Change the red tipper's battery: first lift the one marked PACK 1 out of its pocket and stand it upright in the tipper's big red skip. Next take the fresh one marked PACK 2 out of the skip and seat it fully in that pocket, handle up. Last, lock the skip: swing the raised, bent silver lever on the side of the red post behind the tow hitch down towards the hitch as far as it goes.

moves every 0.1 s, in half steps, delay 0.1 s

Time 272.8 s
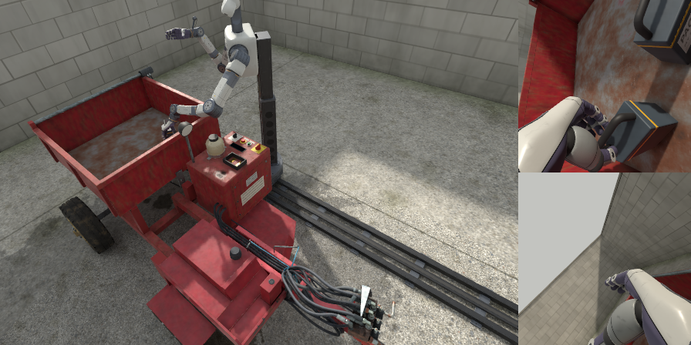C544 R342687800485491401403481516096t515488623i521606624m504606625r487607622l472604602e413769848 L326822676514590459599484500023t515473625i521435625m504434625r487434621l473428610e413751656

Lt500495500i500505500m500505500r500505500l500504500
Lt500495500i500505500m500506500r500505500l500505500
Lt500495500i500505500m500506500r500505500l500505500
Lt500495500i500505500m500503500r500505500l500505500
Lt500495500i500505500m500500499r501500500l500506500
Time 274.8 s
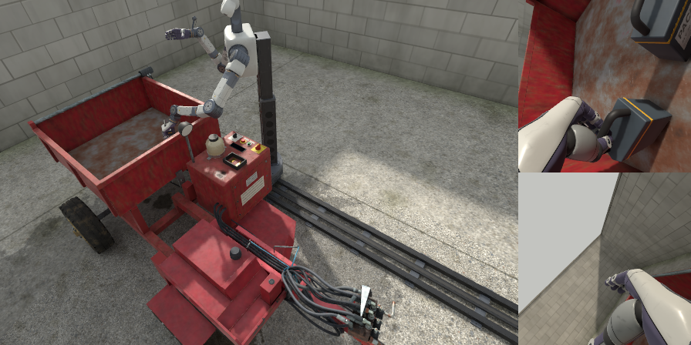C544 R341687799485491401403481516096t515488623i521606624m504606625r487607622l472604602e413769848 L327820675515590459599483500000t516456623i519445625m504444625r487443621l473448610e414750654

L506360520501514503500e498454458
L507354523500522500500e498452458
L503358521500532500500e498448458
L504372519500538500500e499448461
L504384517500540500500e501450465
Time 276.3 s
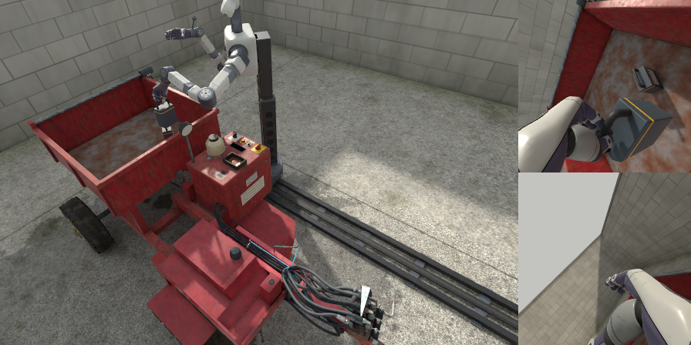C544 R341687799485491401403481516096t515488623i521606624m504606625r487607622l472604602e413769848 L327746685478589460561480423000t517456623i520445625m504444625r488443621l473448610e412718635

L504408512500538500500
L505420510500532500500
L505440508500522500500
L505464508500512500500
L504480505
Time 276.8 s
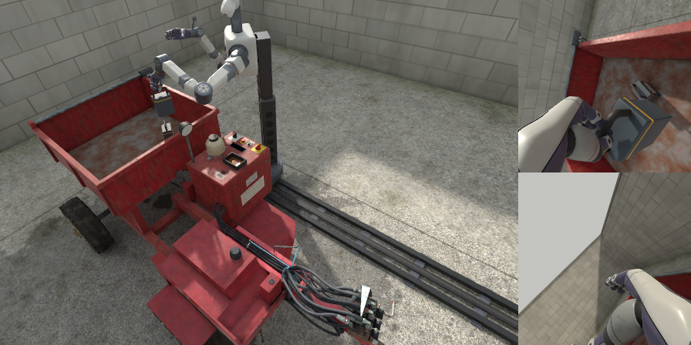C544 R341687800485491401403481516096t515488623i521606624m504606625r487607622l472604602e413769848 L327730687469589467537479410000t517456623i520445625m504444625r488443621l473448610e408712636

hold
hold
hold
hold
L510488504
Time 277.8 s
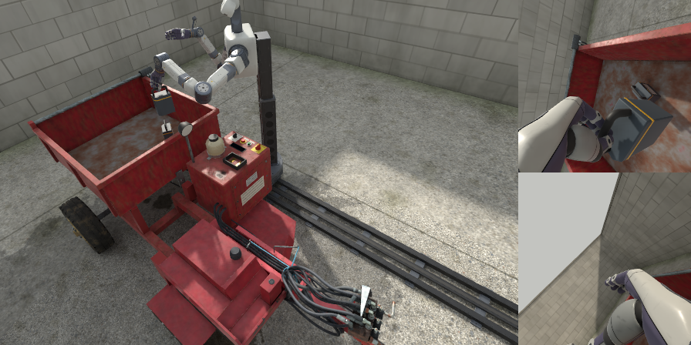C544 R341687799485491401403481516096t515488623i521606624m504606625r487607622l472604602e413769848 L327730687469589467537479409000t517456623i520445625m504444625r488443621l473448610e409712636

B499501500
B497504498
B493508496
B489513494
B485518492
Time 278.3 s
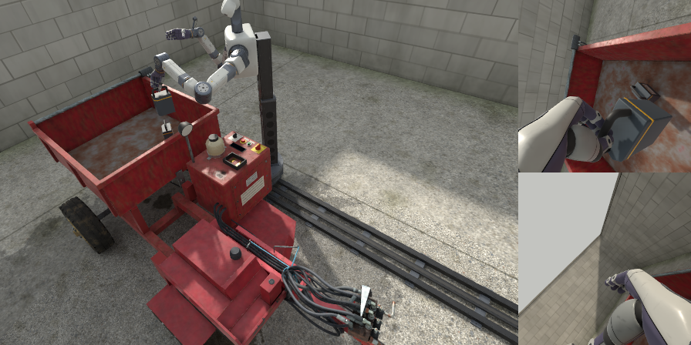C544 R343687799485491402403481517096t515488623i521606624m504606625r487607622l472604602e417769846 L329730687469589467536479409000t517456623i520445625m504444625r488443621l473448610e410712634

B481521489
B477526487
B474529485
B470533483
B467535482
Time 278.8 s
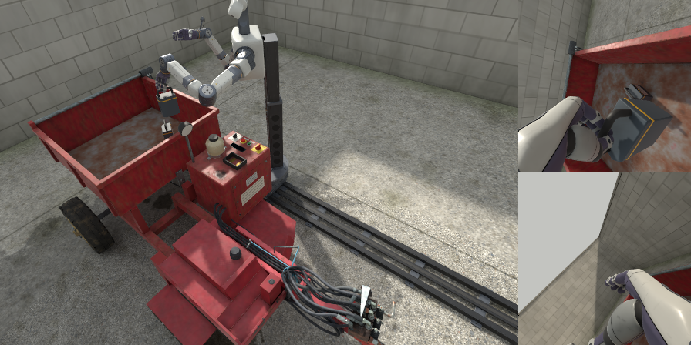C544 R359687793480491402404481521096t515488623i521606624m504606625r487607622l472604602e436769835 L339730681467589469532479407000t517456623i520445625m504444625r488443621l473448610e419712624

B462538480
Lt502470484m501509495 B459541479
B456543477
B453544476
B451545475
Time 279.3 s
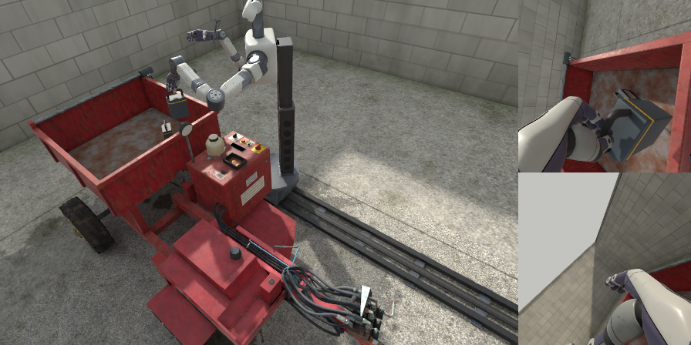C544 R387687782472491404406481529096t515488623i521606624m504606625r487607622l472604602e469769818 L358730673465589471524479405000t517456623i520445625m505444625r488443621l473448610e434712610

B448545474
B445546474
B444546474
B442545473
B441543473
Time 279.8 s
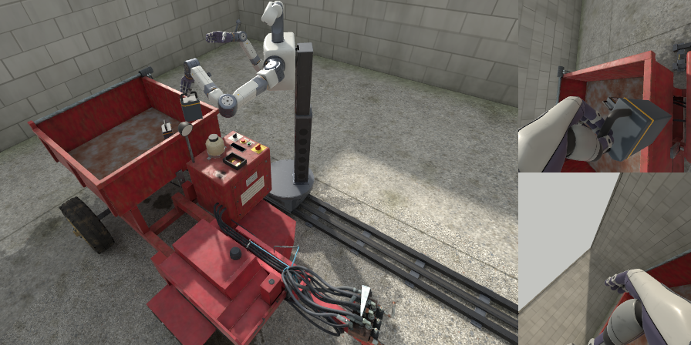C544 R423687769463491408410481538096t515488623i521606624m504606625r487607622l472604602e508769797 L383730663462589475515479403000t517456623i520445625m505444625r488443621l473448610e452712592

B441541473
B441540473
B441538474
B442536475
B444533476
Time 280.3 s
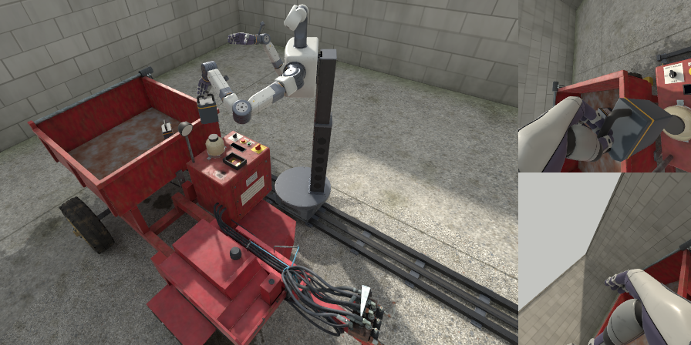C544 R460687755454491412414481547096t515488623i521606624m504606625r487607622l472604602e547769774 L410730653460589479505479402000t517456623i520445625m505444625r488443621l473448610e471712577

B446530477
B449528478
B452525479
B455523481
B459520483
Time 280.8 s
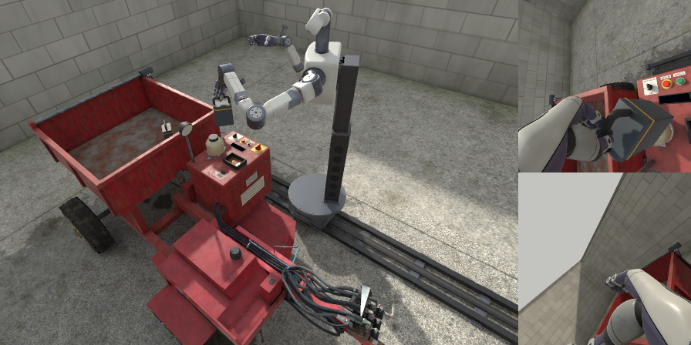C544 R492687742446491416418481554096t515488623i521606624m504606625r487607622l472604602e580769755 L433729645458589483496479402000t517456623i520445625m505444625r488443621l473448610e488712565

B463517485
B467515487
B472512488
B477509490
B483507493
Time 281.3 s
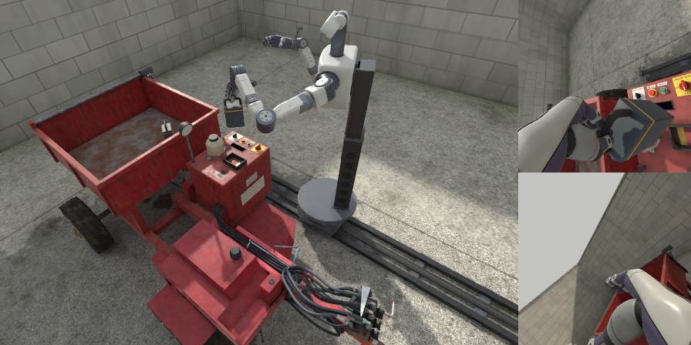C544 R512687734442491419421481559096t515488623i521606624m504606625r487607622l472604602e599769744 L448729640457589485491479403000t517456623i520445625m505444625r488443621l473448610e498712558

B488505495
B493503497
hold
hold
hold
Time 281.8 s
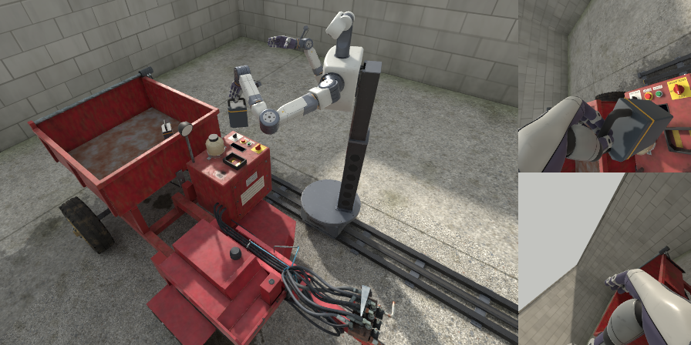C544 R517687732441491420422481560096t515488623i521606624m504606625r487607622l472604602e603769741 L452729639457589485490479403000t517456623i520445625m505444625r488443621l473448610e500712556

hold
hold
hold
hold
hold
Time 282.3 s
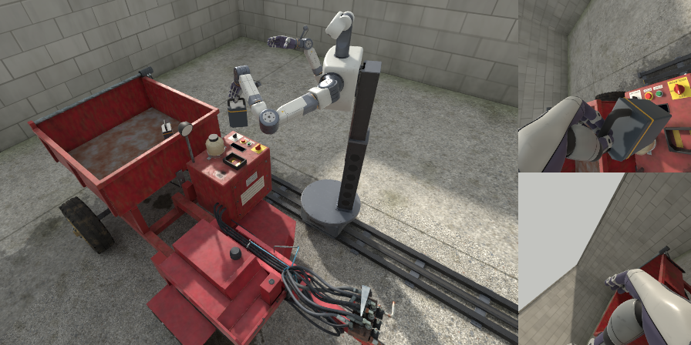C544 R517687732441491420422481560096t515488623i521606624m504606625r487607622l472604602e603769741 L452729640457589485490479403000t517456623i520445625m505444625r488443621l473448610e500712556

hold
L502494497502506501500
L499500490502514501500
L494512480503522499500
L488518474503530499500
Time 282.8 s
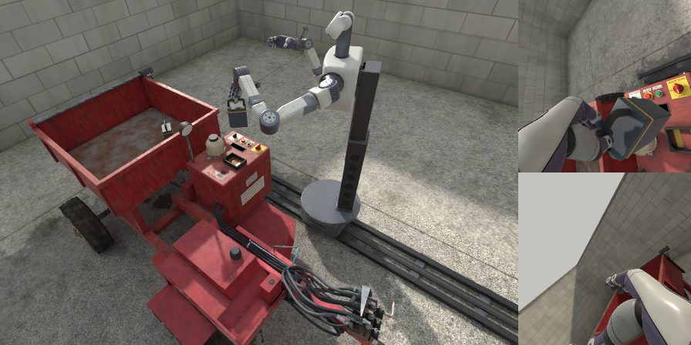C544 R517687733441491420422481560096t515488623i521606624m504606625r487607622l472604602e603769741 L451731639456589488484479403000t517456623i520445625m505444625r488443621l473448610e501713555

L486524470504536498500
L484524469506538499500
L483524470506538499500
L483524470503538499500
L486524470503536499500
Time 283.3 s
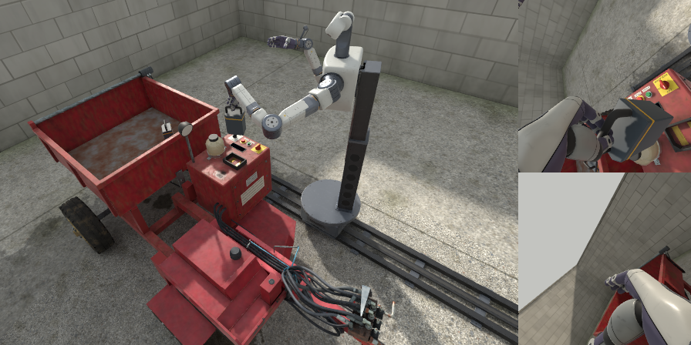C544 R517687732441491420422481560096t515488623i521606624m504606625r487607622l472604602e603769741 L446740632456590505455483412000t517456623i520445625m505444625r488443621l473448610e503717552

L486526470503536499500
L484530469504536498500
L485536471501536498500
L487546475501532498500
L490554479500528500500
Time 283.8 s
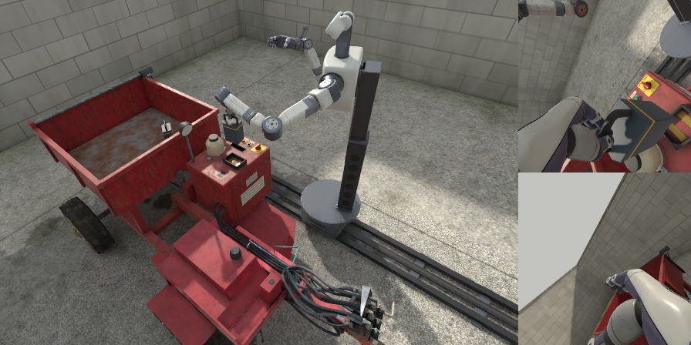C544 R517687732441491420422481560096t515488623i521606624m504606625r487607622l472604602e603769741 L441751625461590519431485430000t517456623i520445625m505444625r488443621l473448610e503720554

L495560485500518500500
L500560493499510502500e503518507
L504558498e505518503
L507556500e505520503
L507546500499500502500e506518502
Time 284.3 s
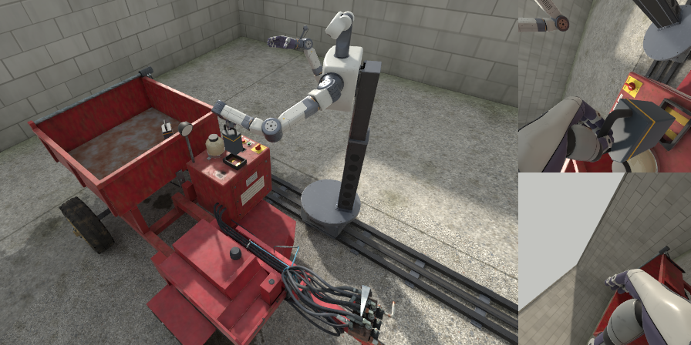C544 R517687732441491420422481560096t515488623i521606624m504606625r487607622l472604602e603769741 L439768622463590523423484438000t517456623i520445625m505444625r488443621l473448610e504726557

L506536499t503470483e503514502
L506514499e502506501
hold
hold
hold
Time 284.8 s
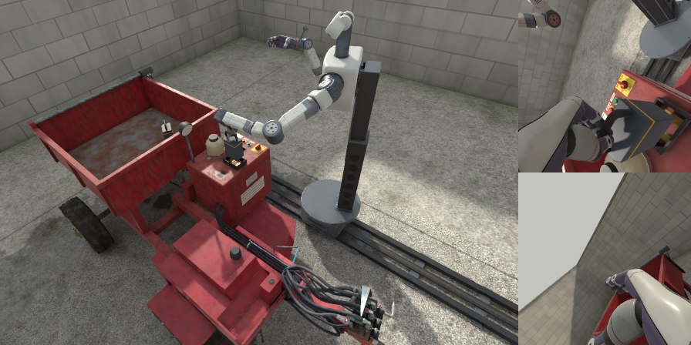C544 R516687732441491420422481560096t515488623i521606624m504606625r487607622l472604602e603769741 L439777622462590523423483438000t517456623i520445625m505444625r488443621l473448610e505728557

hold
hold
hold
L503486499
hold
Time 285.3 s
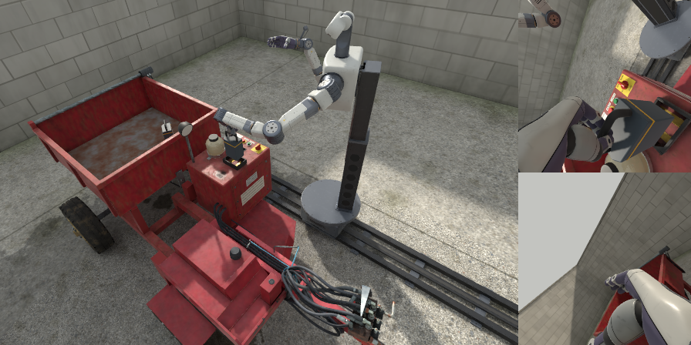C544 R517687732441491420422481560096t515488623i521606624m504606625r487607622l472604602e603769741 L439776622462590523423483438000t517456623i520445625m505444625r488443621l473448610e505728557

hold
L506486502
hold
hold
L504492493
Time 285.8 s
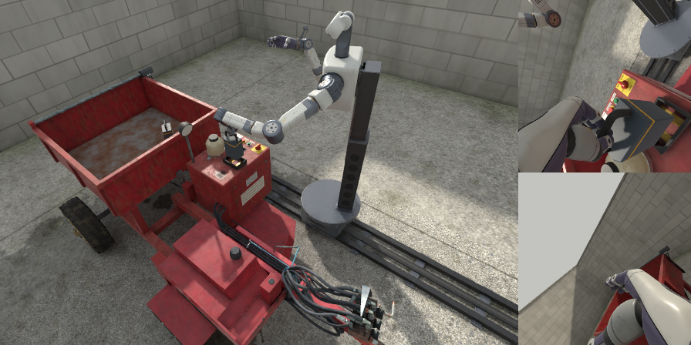C544 R517687732441491420422481560096t515488623i521606624m504606625r487607622l472604602e603769741 L439776623462590523423483438000t517456623i520445625m505444625r488443621l473448610e505728557

L504498486
L503502481
L504504483
L503506488
L505508496
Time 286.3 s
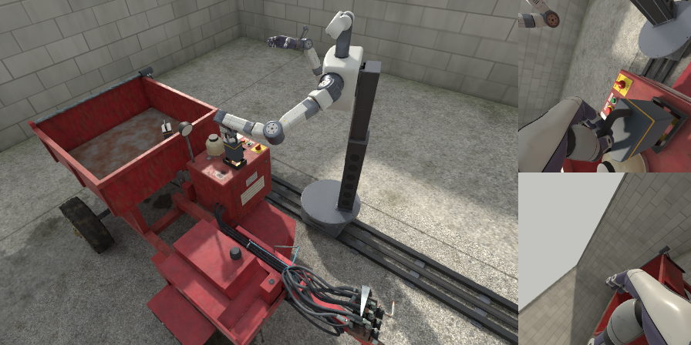C544 R517687732441491420422481560096t515488623i521606624m504606625r487607622l472604602e603769741 L438779619462590523423483438000t517456623i520445625m505444625r488443621l473448610e506729556

L506510499
L506514502
L504518500
L504524500
L506524499
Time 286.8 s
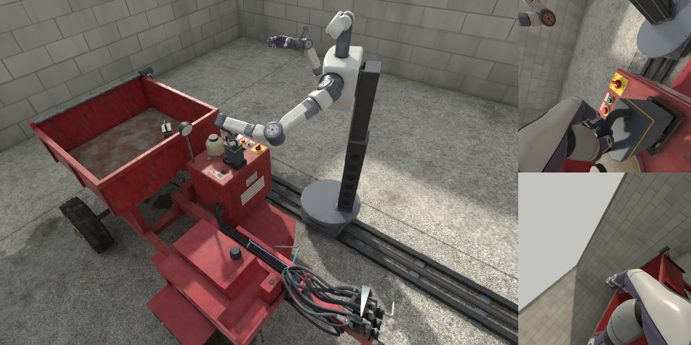C544 R517687732441491420422481560096t515488623i521606624m504606625r487607622l472604602e603769741 L438785619462590523423483438000t517456623i520445625m505444625r488443621l473448610e506732558

L506522499
L506518499
L506514499
L507508497
hold
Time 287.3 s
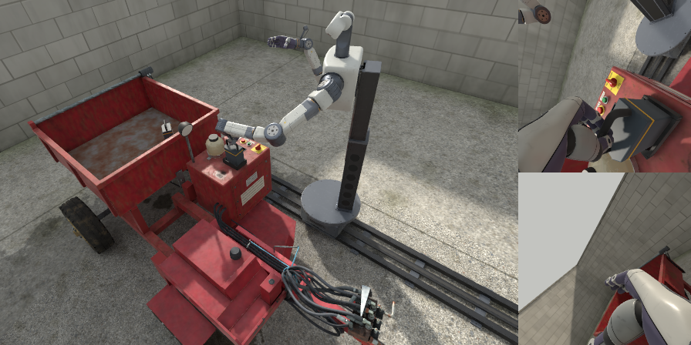C544 R517687733441491420422481560096t515488623i521606624m504606625r487607622l472604602e603769741 L438791620462589524423484438000t517456623i520445625m505444625r488443621l473448610e507734559

hold
hold
L503512492t501484493i500511496m500504498r500502499
L503510492t501500500i500501500m500500501r500501500
L503506492t500502500i500498500m500498500r500498500l500498500
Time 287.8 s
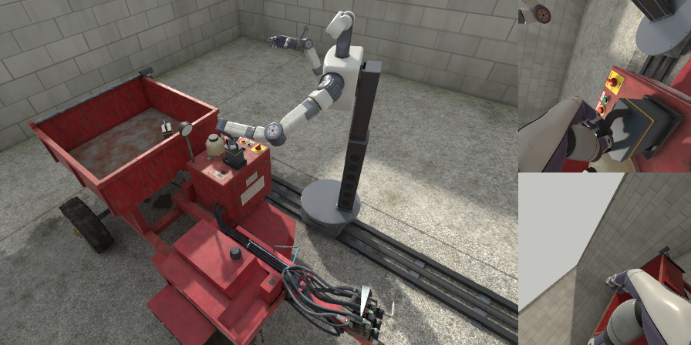C544 R517687733441491420422481560096t515488623i521606624m504606625r487607622l472604602e603769741 L438791620462589524423484438000t516456623i520445625m505444625r488442621l473448610e506734559

L504502490t500504500i500496500m500496500r500496500l500495500
L504500490t499512500i500490499m500488500r500489500l500484500e498492492
L504498493t499522501i500482499m500481500r500482500l500478500
L504498493i501481498m500483498r500483499l498483500
L504500498498500499500i501489499m499491499r500492500l500490499
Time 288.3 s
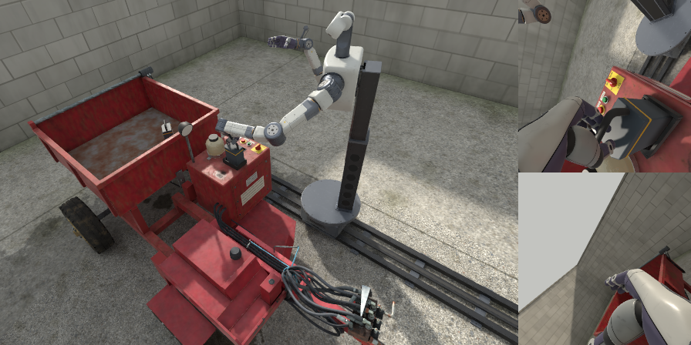C544 R517687732441491420422481560096t515488623i521606624m504606625r487607622l472604602e603769741 L438791620462589523423483438028t516472624i520430625m505428626r487427621l473429610e506733559

Li501498500m499500500r500501500
L503500499i500503501
L506484499i500503501l500499500
L508464498
L513438499500498500500m500501500
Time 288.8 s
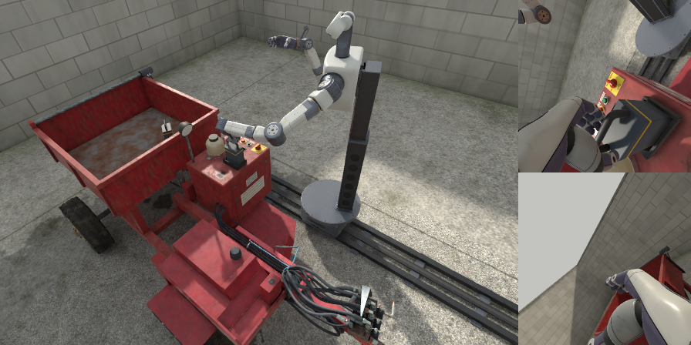C544 R517687732441491420422481560096t515488623i521606624m504606625r487607622l472604602e603769741 L439789619462590523423483438040t515480624i521425625m504425625r487425621l473423609e506732557

L516422501500492500500
L513416501500482500500
L513418501501472498500
L509424501501466498500
L504430500501464498500
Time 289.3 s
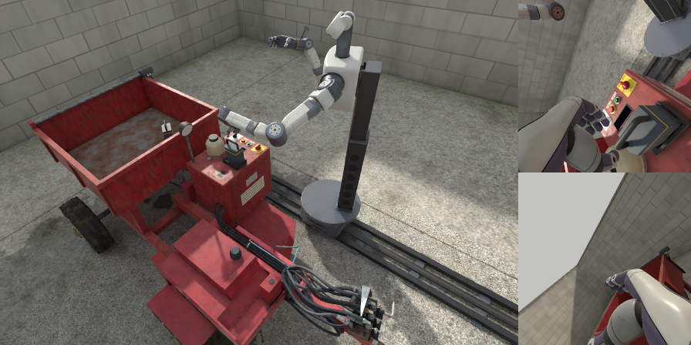C544 R517687732441491420422481560096t515488623i521606624m504606625r487607622l472604602e603769741 L442770619459590517433483428040t515480624i521425625m504426625r487425621l473423609e508726549

L503434502501464498500e504470474
L503436502503464499500
L504436500503462499500
L504436500501462498500
L503434502501462498500
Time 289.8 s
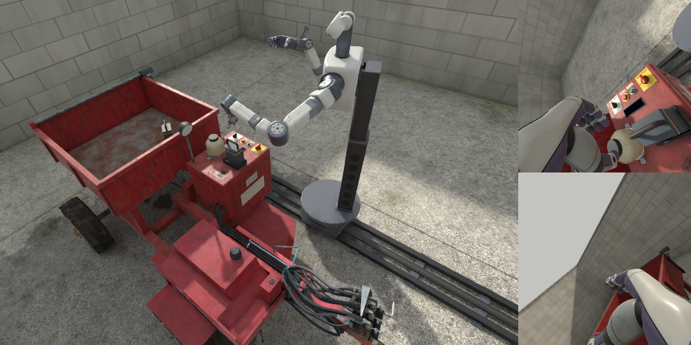C544 R517687732441491420422481560096t515488623i521606624m504606625r487607622l472604602e603769741 L443753619457590505459485410040t515480624i521425625m504426625r487425621l473423609e510720543

L502436501502462501500
L502438501502464501500
L503442499502466501500
L503452499500474500500
L502466501500480500500
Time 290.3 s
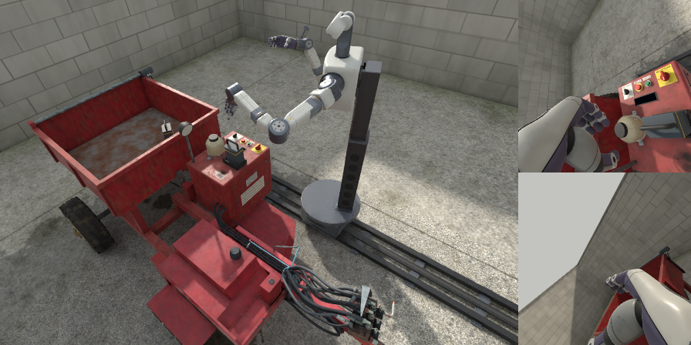C544 R517687732441491420422481560096t515488623i521606624m504606625r487607622l472604602e603769741 L444738619457590492488486402040t515480624i521425625m504426625r487425621l473423609e509715541

L502482501
hold
L500500500
hold
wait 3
L497504501
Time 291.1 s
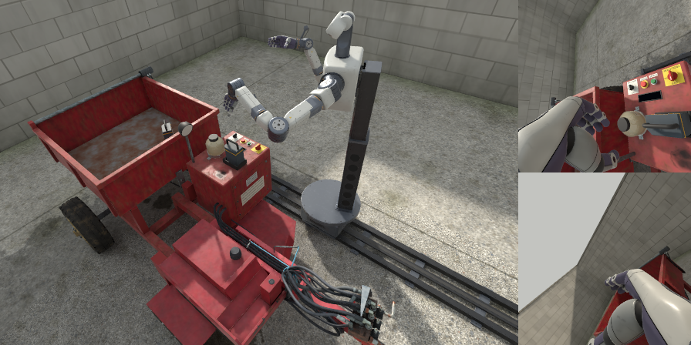C544 R517687732441491420422481560096t515488623i521606624m504606625r487607622l472604602e603769741 L444734619458590490494486401040t515480624i521425625m504426625r487425621l473423609e509714542

hold
L498504499
L500502500
hold
hold
B499500501
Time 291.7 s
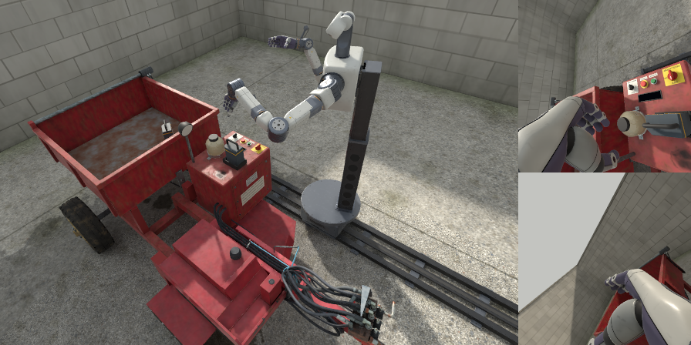C544 R517687732441491420422481560096t515488623i521606624m504606625r487607622l472604602e603769741 L444735619458590490494486401040t515480624i521425625m504426625r487425621l473423609e509714542

B496501505
B491504514
B485506524
B478509533
B472512541
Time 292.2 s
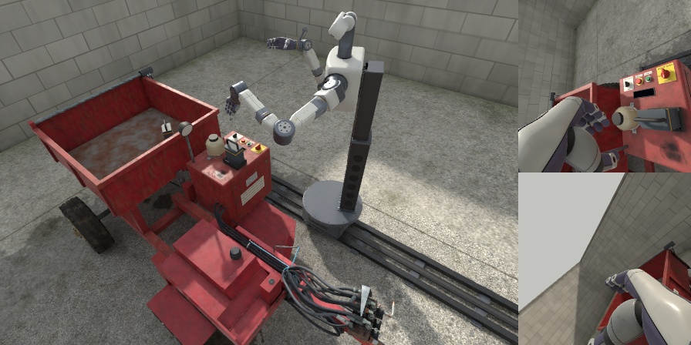C544 R516687722447491416418481554096t515488623i521606624m504606625r487607622l472604602e601769736 L450735604459590486501485401040t515480624i521425625m504426625r487425621l473423609e521714531

B467515549
B463520557
B459524563
B455527568
B453532574
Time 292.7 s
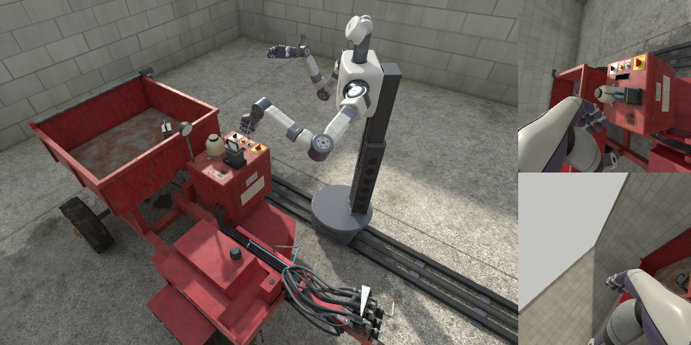C544 R517687682466491406408481535096t515488623i521606624m504606625r487607622l472604602e597769715 L480736552463590478522486404040t515480624i521425625m504426625r487425621l473423609e565714497

B453537577
B453541579
B455545580
B458547580
B461549580
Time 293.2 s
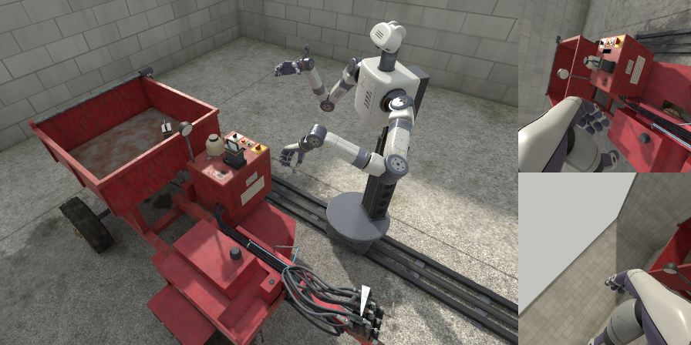C544 R531687622496491400402481506096t515488623i521606624m504606625r487607622l472604602e597769678 L533735487471590468550486415040t515480624i521425625m504426625r487425621l473423609e631714460

B466550577
B471549574
B476547570
B480543565
B484540559
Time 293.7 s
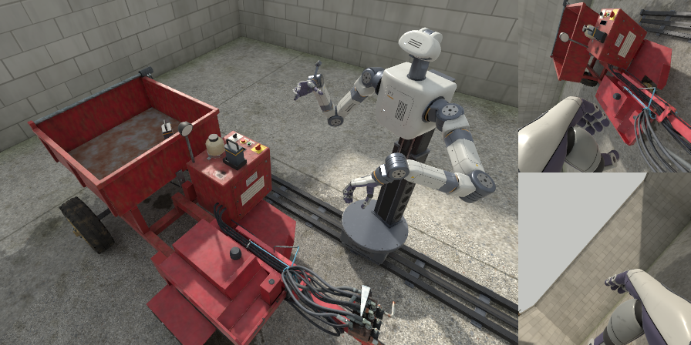C544 R552687566523491403404480479096t515488623i521606624m504606625r487607622l472604602e600769638 L592735437480590461572486432040t515480624i521425625m504426625r487425621l473423609e693714437

B488536552
B491530545
B494524536
B496518527
B498512517
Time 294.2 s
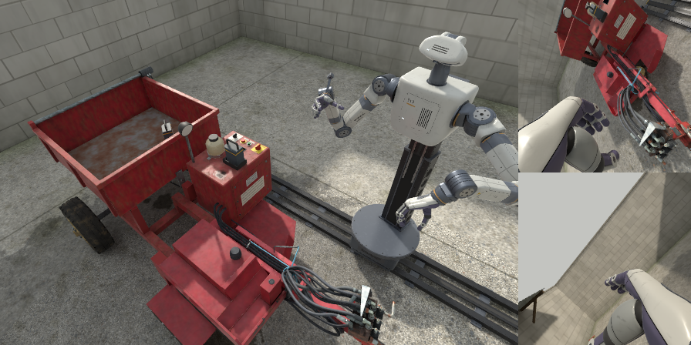C544 R569687535538491408409480464096t515488623i521606624m504606625r487607622l472604602e604769613 L628735414487590458582486444040t515480624i521425625m504426625r487425621l473423609e727714430

B499505509
hold
hold
hold
hold
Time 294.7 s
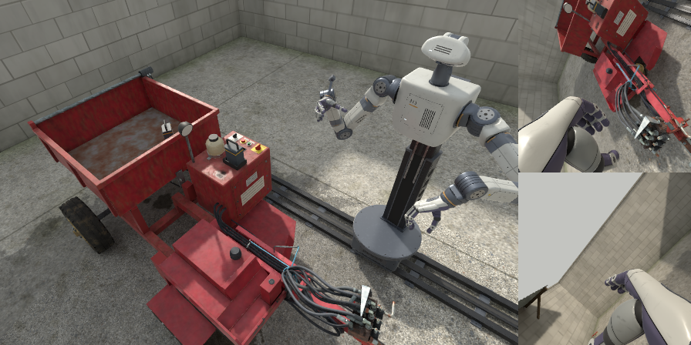C544 R569687533540491409409481462096t515488623i521606624m504606625r487607622l472604602e604769611 L631735413488590458582486445040t515480624i521425625m504426625r487425621l473423609e730714430

hold
hold
hold
hold
R500502500 L500502500
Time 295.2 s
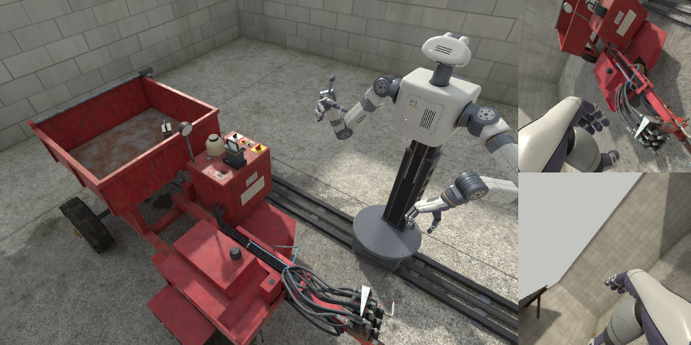C544 R569687533540491409409481462096t515488623i521606624m504606625r487607622l472604602e604769611 L631735412488590458582486445040t515480624i521425625m504426625r487425621l473423609e730714430

R500508500e500508500 L500508500e500508500
R501520498e500520500 L500520500e500522500
R500534500e500534500 L500536500e500536500
R498546499e504544500 L500548500e502544501
R498554499e509548501 L500554500e502546501
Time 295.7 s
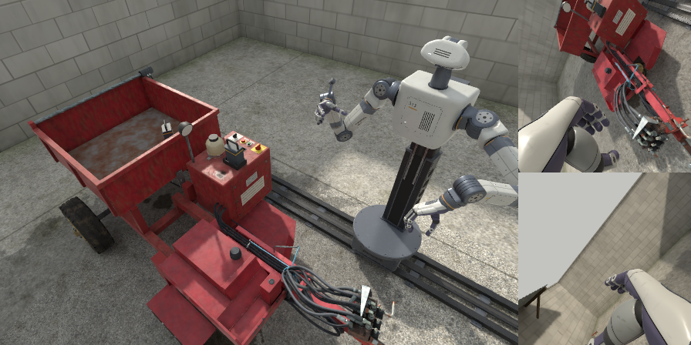C544 R570693533540491409409480462096t515488623i521606624m504606625r487607622l472604602e605775611 L631742412488590458582486445040t515480624i521425625m504426625r487425621l473423609e730720430

R500550500e506548502 L500550500e502544501
R502550501e503546502 L500548500e500544500
R502546501e500546500 L500544500e500544500
R500546500e500546500 L500544500e500546500
R500544500e498544499 L498544499e500546500
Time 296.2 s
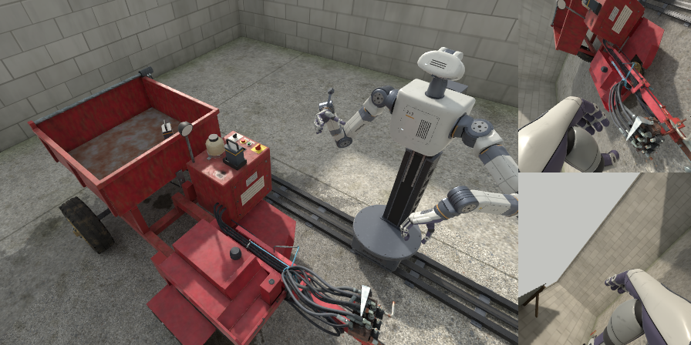C544 R570706533540491409409481462096t515488623i521606624m504606625r487607622l472604602e606787611 L631754412488590458583486445040t515480624i521425625m504426625r487425621l473423609e731731430

R500544500e499544502 L498544499e498546499
R500544500e499544502 L500544500e500544500
R500542500e497544501 L500542500e500544500
R500544500e498544499 L500544500e500546500
R500544500e498544499 L500544500e500546500
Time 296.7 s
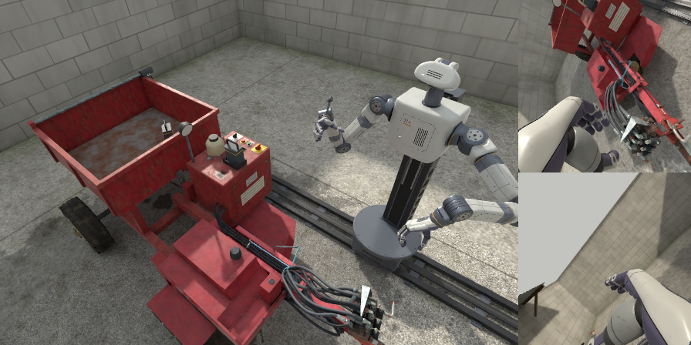C544 R570717533540491409409480462096t515488623i521606624m504606625r487607622l472604602e606798611 L631765412488590458583486445040t515480624i521425625m504426625r487425621l473423609e731743430

R500546500e500544500 L500544500e500544500
R500544500e498544499 L500542500e500544500
R500536500e491540499 L500536500e498542499
R500522500e488530497 L500524500e498532499
R500510500e491514499
